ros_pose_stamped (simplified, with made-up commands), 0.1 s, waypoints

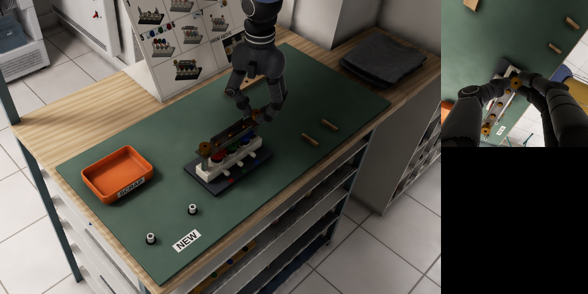R 719 -94 127, -5 -2 -100, -93 -36 5, 11, tips 0 -18 176, 15 16 178, -15 16 177. Base. Camera 298 534 785, 44 -54 -72, -75 -66 4
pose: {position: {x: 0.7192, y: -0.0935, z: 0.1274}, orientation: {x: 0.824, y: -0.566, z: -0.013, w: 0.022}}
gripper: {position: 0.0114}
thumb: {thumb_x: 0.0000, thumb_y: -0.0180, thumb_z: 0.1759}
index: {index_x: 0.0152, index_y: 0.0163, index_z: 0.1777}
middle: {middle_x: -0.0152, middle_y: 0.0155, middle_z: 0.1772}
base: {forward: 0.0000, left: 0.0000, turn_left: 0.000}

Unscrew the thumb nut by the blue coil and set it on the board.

pose: {position: {x: 0.7194, y: -0.0919, z: 0.1275}, orientation: {x: 0.930, y: -0.366, z: -0.010, w: 0.020}}
gripper: {position: 0.0000}
thumb: {thumb_x: 0.0000, thumb_y: -0.0008, thumb_z: 0.1684}
index: {index_x: 0.0152, index_y: 0.0027, index_z: 0.1725}
middle: {middle_x: -0.0152, middle_y: 0.0022, middle_z: 0.1718}
base: {forward: -0.0001, left: -0.0001, turn_left: 0.000}
